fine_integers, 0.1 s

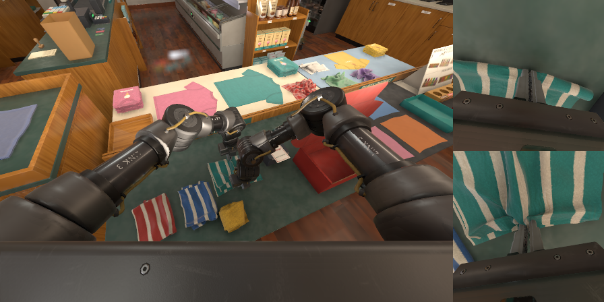R 418 -66 815, 13 5 -99, 34 -94 0, 6. L 570 -17 815, 0 0 -100, 34 -94 0, 3. Base. Head 0 54. Camera 121 0 1503, 58 0 -81, 0 -100 0
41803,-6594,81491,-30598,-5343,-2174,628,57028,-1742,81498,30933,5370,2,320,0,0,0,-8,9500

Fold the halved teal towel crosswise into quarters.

41916,-6698,81376,-30597,-5343,-2174,328,57140,-1748,81481,30946,5372,14,339,29,0,2,-18,9490
